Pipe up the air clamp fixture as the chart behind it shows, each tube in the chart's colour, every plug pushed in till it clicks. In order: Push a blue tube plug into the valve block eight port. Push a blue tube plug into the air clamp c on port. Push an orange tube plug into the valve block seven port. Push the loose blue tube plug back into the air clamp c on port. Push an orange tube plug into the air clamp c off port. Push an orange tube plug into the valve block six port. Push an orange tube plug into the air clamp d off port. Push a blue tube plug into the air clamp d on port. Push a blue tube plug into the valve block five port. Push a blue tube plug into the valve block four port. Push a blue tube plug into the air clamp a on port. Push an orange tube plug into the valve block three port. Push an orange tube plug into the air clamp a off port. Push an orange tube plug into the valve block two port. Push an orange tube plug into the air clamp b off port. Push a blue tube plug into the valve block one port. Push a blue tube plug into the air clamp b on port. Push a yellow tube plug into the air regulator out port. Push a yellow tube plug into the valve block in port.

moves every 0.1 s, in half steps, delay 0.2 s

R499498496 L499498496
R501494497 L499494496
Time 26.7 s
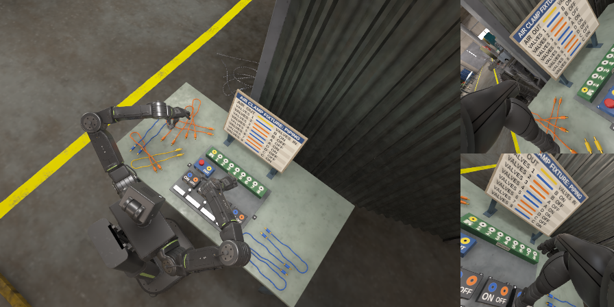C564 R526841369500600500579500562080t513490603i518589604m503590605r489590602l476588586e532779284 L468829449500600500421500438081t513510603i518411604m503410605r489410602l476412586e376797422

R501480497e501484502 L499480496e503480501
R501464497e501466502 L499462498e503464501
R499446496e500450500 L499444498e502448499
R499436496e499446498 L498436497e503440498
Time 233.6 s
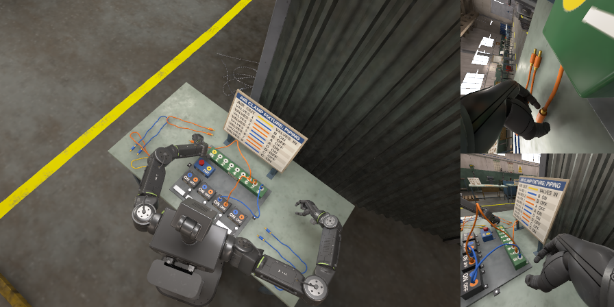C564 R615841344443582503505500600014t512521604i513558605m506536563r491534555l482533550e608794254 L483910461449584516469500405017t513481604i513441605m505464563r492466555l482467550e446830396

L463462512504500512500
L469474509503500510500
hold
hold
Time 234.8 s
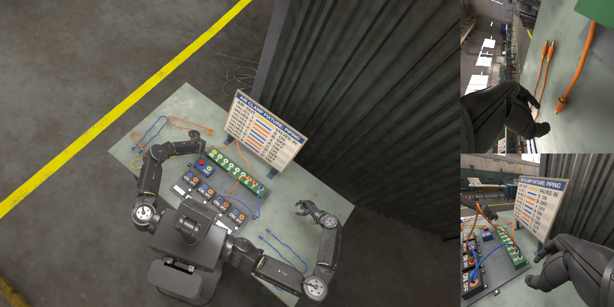C564 R615841344443582503505500600014t512521604i513558605m506536563r491534555l482533550e608794254 L477902464443580518469500405017t513481604i513441605m505464563r492466555l482467550e441825397

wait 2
L507504496498500496500t500497500i500501500
L517510494498500492500t501488498i501510498m500500498r500500499l500500499e515504499
L528522493496502488500t500497500i500502500m500500499r500500501l500500501
L532532493496502488500t501489497i501510498m500500498r500500499l500500499
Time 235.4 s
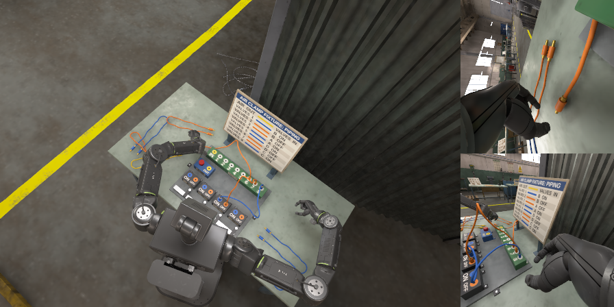C564 R615841344443582503505500600014t512521604i513558605m506536563r491534555l482533550e608794254 L477902464443580518469500405017t513481604i513441605m505464563r492466555l482467550e441825397

L523538493497502490500t499505501i499496501m500500501r500500501l500500501
L513536496
L503524496
hold
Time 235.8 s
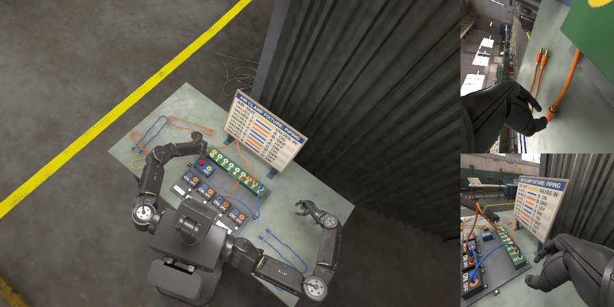C564 R615841344443582503505500600014t512521604i513558605m506536563r491534555l482533550e608794254 L482907463449584517469500405003t513472603i514448604m505464561r492467555l482467549e445828396

hold
hold
hold
L499504498
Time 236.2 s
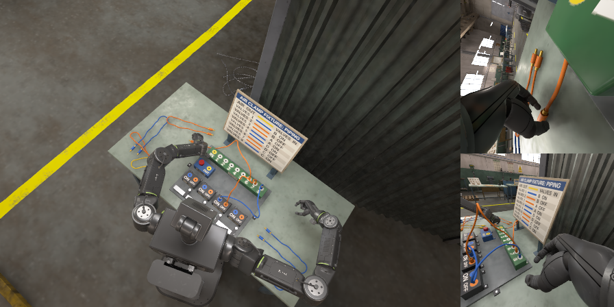C564 R615841344443582503505500600014t512521604i513558605m506536563r491534555l482533550e608794254 L483910462450585517468500405013t512479605i513442605m505464562r492467556l482467550e446830396

L498508496t501496500i500502500
Lt500494500i500504500
Lt500494500i500504500
Lt500495500i500504500
Lt500495500i500504500
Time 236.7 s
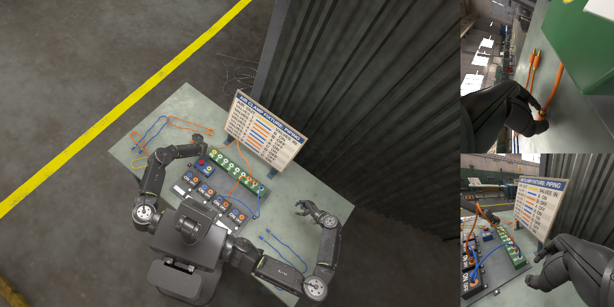C564 R615841344443582503505500600014t512521604i513558605m506536563r491534555l482533550e608794254 L483911462450585517468500405010t513476605i513444605m505464562r492467556l482467550e446831396

Lt500495500i500505500
Lt501495499i501505499
Lt502485494i503515494m500500498r500500498l501500498
Lt503475489i505523489m500500497
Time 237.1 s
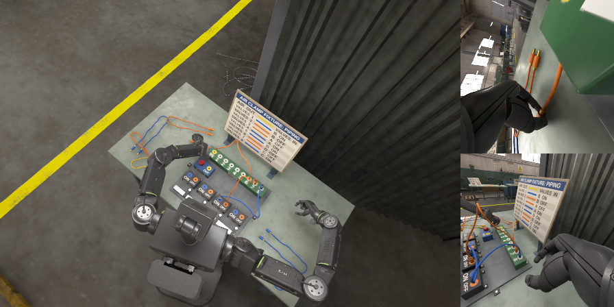C564 R615841344443582503505500600014t512521604i513558605m506536563r491534555l482533550e608794254 L483911462450585517468500405004t512472605i513447606m505464562r492467556l482467550e446831396

Lt503473486i504525487r500500497
Lt503472487i505525488m500500497l501500498
Lt503473487r500500498
Lm500500497r500500498l500500498
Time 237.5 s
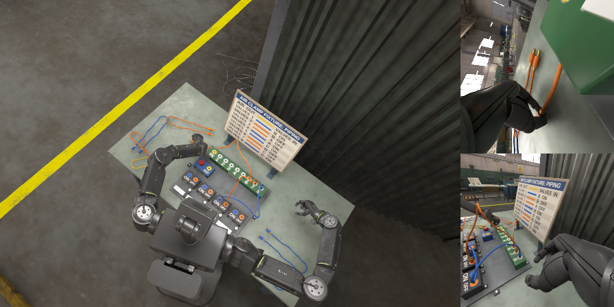C564 R615841344443582503505500600014t512521604i513558605m506536563r491534555l482533550e608794254 L483911462450585517468500405001t513470604i513449605m505464560r492467554l482467549e446831396

L497496499r500500498l500500498
L497492499
Lm500500498r500500498l500500498
L498494496
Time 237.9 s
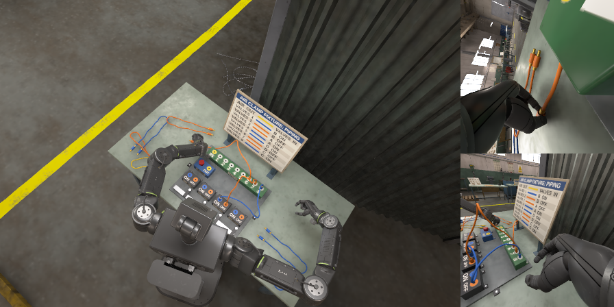C564 R615841344443582503505500600014t512521604i513558605m506536563r491534555l482533550e608794254 L483911462450585517468500405001t512470604i513449605m505463557r492467551l483467547e446831396

hold
Lm500499498r500499498l500499499
L497498499
hold
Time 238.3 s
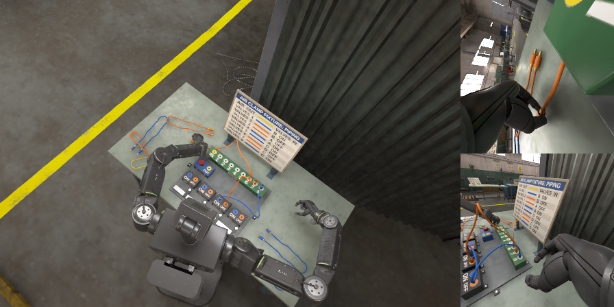C564 R615841344443582503505500600014t512521604i513558605m506536563r491534555l482533550e608794254 L483911462450585517468500405001t512470604i513449605m505463555r492467549l482467544e446830396

L497486499498500501500
L497462499
L497426499494500501500t504473487m500500499r499499499l500499499e481450512
L497390499488500504500e479430515
L497364499485500505500e478416513
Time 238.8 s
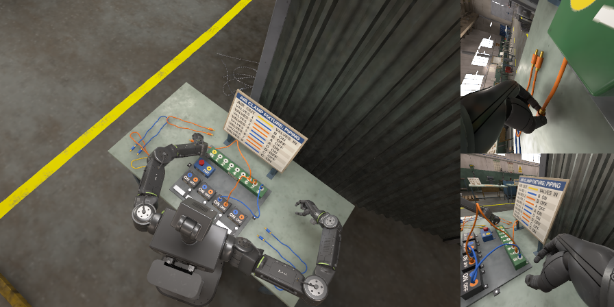C564 R615841344443582503505500600014t512521604i513558605m506536563r491534555l482533550e608794254 L483909462449585517468500405001t512470604i513449605m505462553r492466548l482466544e445829396

L497350499481500507500e482410509
L500344500480500505500
L500342500480500505500
L500344500479500506500e506410495
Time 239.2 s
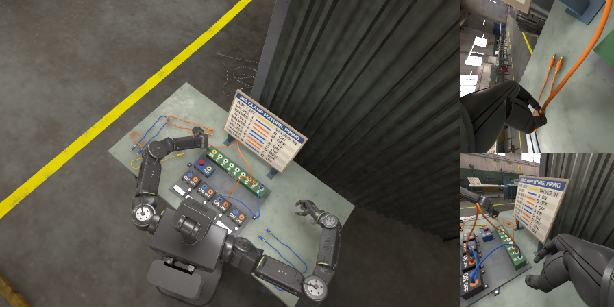C564 R615841344443582503505500600014t512521604i513558605m506536563r491534555l482533550e608795254 L483889462447584511468492406001t513470604i513449605m505462552r491465547l482465543e441816398

L497344499479500508500e521398489
L497342499479498508500e534394483
L497342499481498507500e543398479
L497342499480498505500e547408474
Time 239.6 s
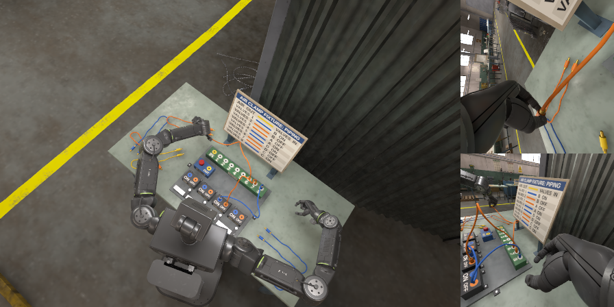C564 R615841344443582503505500600014t512521604i513558605m506536563r491534555l482533550e608794254 L483867462445584503468482407001t513470604i513449605m505462552r491465547l482465543e440802398

L500342500482500504500e555420471
L499366498496500500500e534432474
L498412496517500494500
L495458494535500489500
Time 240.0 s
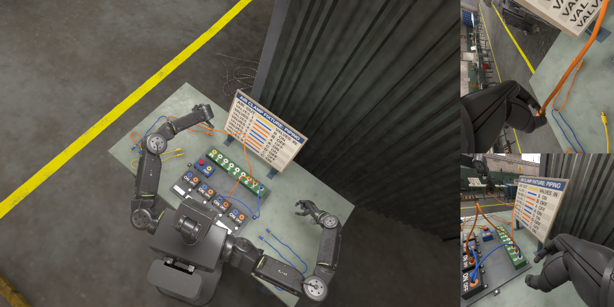C564 R615841344443582503505500600014t512521604i513558605m506536563r491534555l482533550e608794254 L483838462442581492470470410001t513470604i513449605m505462552r491465547l482465543e446785394

L492494493542500486500
L494510492538500488500
L496514493530500489500
L499512494521500492500
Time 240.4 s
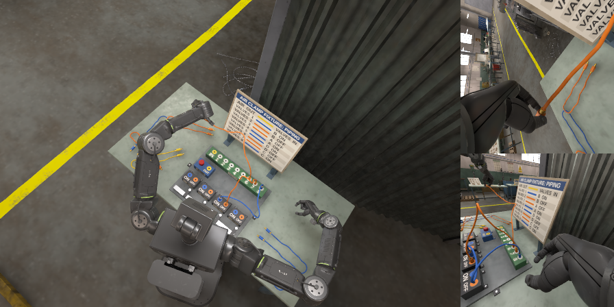C564 R615841344443582503505500600014t512521604i513558605m506536563r491534555l482533550e608794254 L483828462445583504469484406001t513470604i513449605m505462552r491465547l482465543e442777390

hold
hold
hold
hold
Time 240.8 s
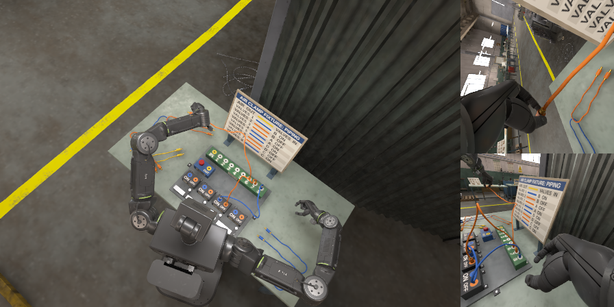C564 R615841344443582503505500600014t512521604i513558605m506536563r491534555l482533550e608795254 L484830462449585516468499405001t513470604i513449605m505462552r491465547l482465543e438775389

L496498500
B495498500
B486493500
L496496493502500499500 B474487500
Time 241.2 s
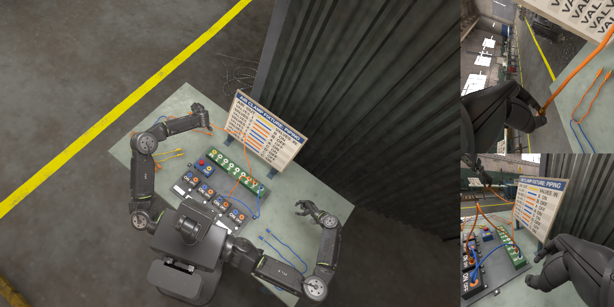C564 R615841344443582503505500600014t512521604i513558605m506536563r491534555l482533550e608794254 L483830462449585516468499405001t513470604i513449605m505462552r491465547l482465543e437775389

B463481499
B454477499
B448473499
B445472500
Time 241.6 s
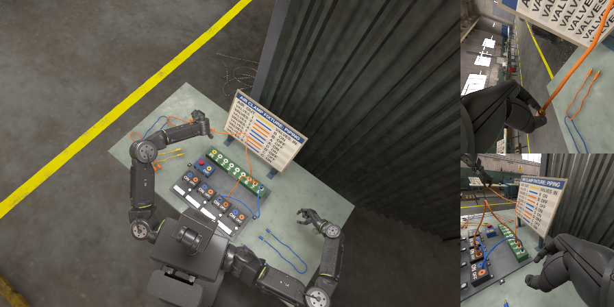C564 R617841334443582502505501600014t512521604i513558605m506536563r491534555l482533550e609794242 L485831452450585516468499405001t513470604i513449605m505462552r491465547l482465543e439774378

B445472500
B447473499
B451475499
B458479500
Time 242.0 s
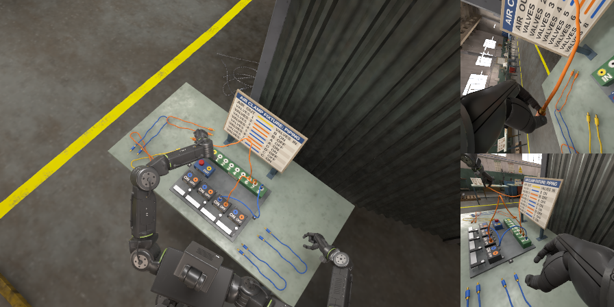C564 R622841303443582503505500600014t512521604i513558605m506536563r491534555l482533550e614794217 L490830421450585517468500405001t513470604i513449605m505462552r491465547l482465543e443775352

B468484500
B479489499
hold
hold
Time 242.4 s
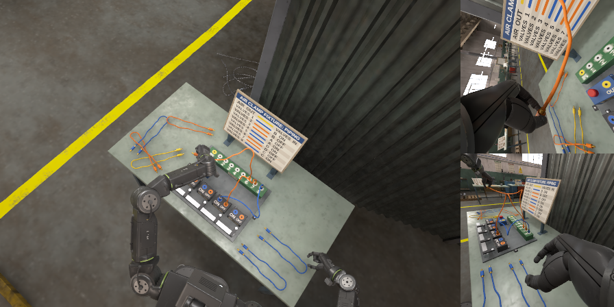C564 R625841284443582503506500600014t512521604i513558605m506536563r491534555l482533550e617795197 L493829402450585517468500405001t513470604i513449605m505462552r491465547l482465543e447775332

hold
hold
hold
hold
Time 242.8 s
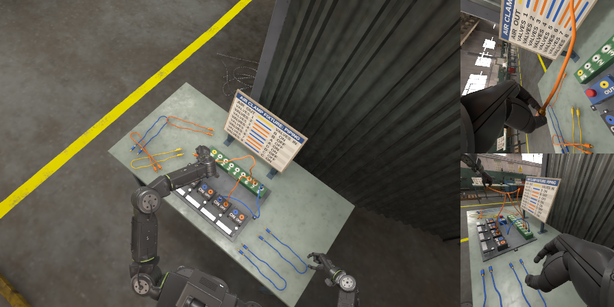C564 R625841285443582503506501600014t512521604i513558605m506536563r491534555l482533550e617795194 L493831404450585517468500405001t513470604i513449605m505462552r491465547l482465543e447775330

hold
hold
hold
hold
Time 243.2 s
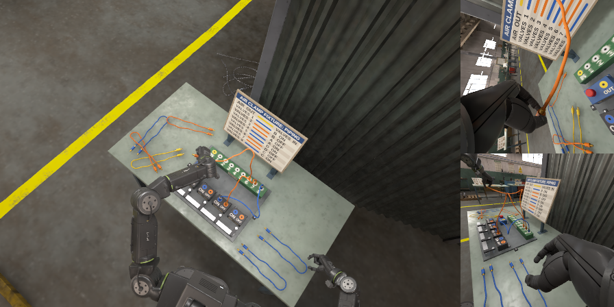C564 R625841283443582503506500600014t512521604i513558605m506536563r491534555l482533550e617794194 L494830402450585517468500405001t513470604i513449605m505462552r491465547l482465543e447775330

hold
hold
hold
hold
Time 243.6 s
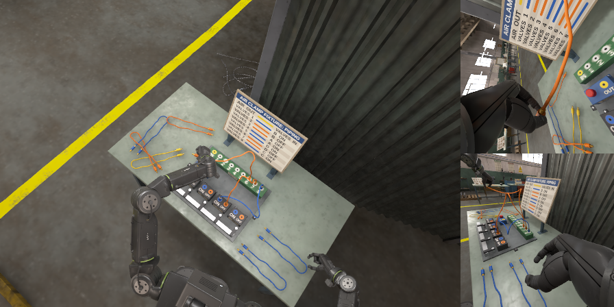C564 R625841284443582503506500600014t512521604i513558605m506536563r491534555l482533550e617794194 L493830402450585517468500405001t513470604i513449605m505462552r491465547l482465543e447775330

hold
hold
L495498498497500490500
L495496498494500479500
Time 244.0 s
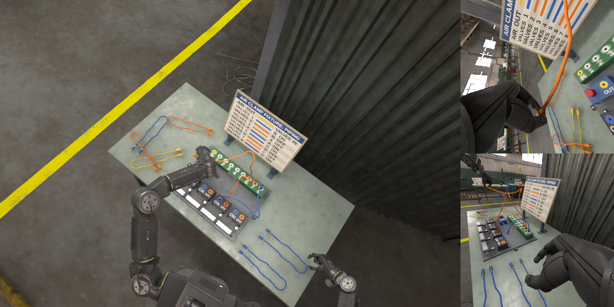C564 R625841284443582503506500600014t512521604i513558605m506536563r491534555l482533550e617795194 L493830402450585517468500405001t513470604i513449605m505462552r491465547l482465543e447775330

L494496496487500462500
L496500491484500450500
L504510476480496443500
L518520455480494438500e434522498
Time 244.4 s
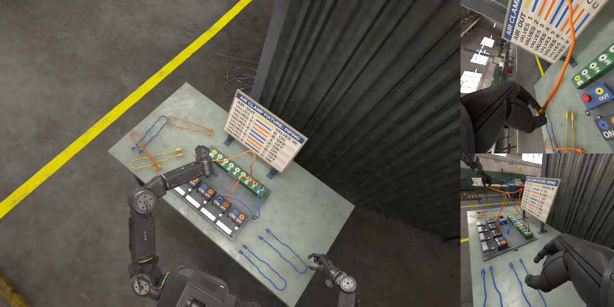C564 R625841284443582503506500600014t512521604i513558605m506536563r491534555l482533550e617794194 L494830402462591513468500405001t513470604i513449605m505462552r491465547l482465543e443776330

L532534430479490437500e436522494
L546544410479488437500e441524494
L556554393480486438500e445528494
L562560384482486437500
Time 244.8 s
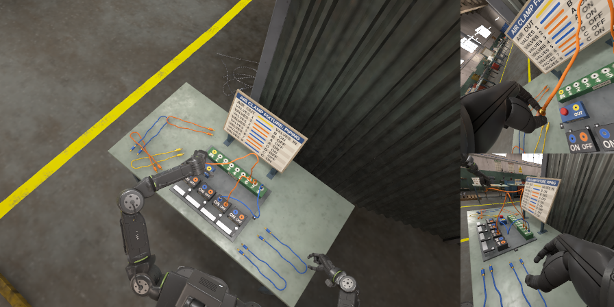C564 R625841284443582503506500600014t512521604i513558605m506536563r491534555l482533550e617794194 L498834394494600502472500404001t513470604i513449605m505462552r491465547l482465543e432779329

L566564377482486437500
L568566372484484437500
L568568372484484437500
L568570372485484436500
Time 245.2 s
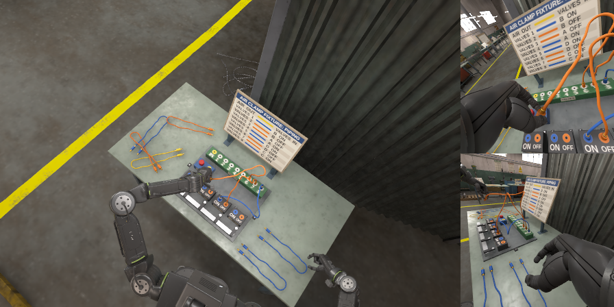C564 R625841284443582503506500600014t512521604i513558605m506536563r491534555l482533550e617795194 L508843378524597494479500402001t513470604i513449605m505462552r491465547l482465543e424784329

L568572372486484437500
L568574372489484438500
Re501500502 L566582377493484445500e531638522
L563590385494484452500e549656513
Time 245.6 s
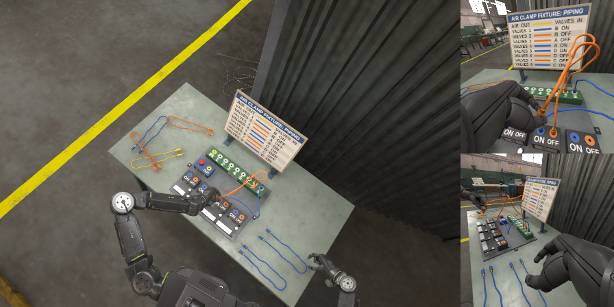C564 R625841284443582503506500600014t512521604i513558605m506536563r491534555l482533550e617795194 L521854358556582491488498401001t513470604i513449605m505462552r491465547l482465543e420798331

L560604398496484466500e556682496
L560614418496484479500e559696475
L570612460497486490500
L581600502498488496500e582622472
